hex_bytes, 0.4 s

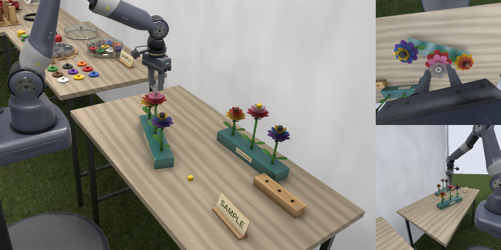R -82 607 1299, 0 100 1, -72 0 69, 40. Base. Camera 876, 3 51 86, 100 -6 0

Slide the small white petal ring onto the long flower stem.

8027FC889800800800A69800800800
